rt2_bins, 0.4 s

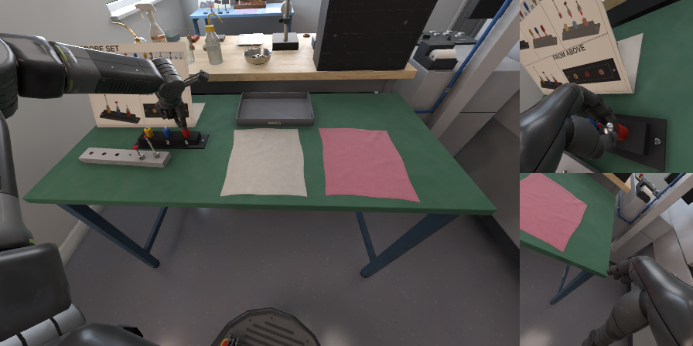R 375 -404 1013, 0 0 -100, 100 0 0, 96, tips 15 -12 123, 21 106 124, 4 106 125, -13 107 122, -28 104 102. L 605 467 899, -1 0 -100, -62 -78 0, 8, tips 15 -34 124, 24 -58 125, 5 -58 124, -10 -43 57, -21 -41 51. Base. Camera 131 24 1296, 62 22 -75, 29 -96 -4

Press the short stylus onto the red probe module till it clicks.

0 127 127 128 128 128 128 0 128 128 128 128 128 128 128 128 128 128 128 128 128 128 128 127 127 123 128 128 128 255 128 128 128 128 128 128 128 129 128 127 128 127 128 127 127 128 128 128
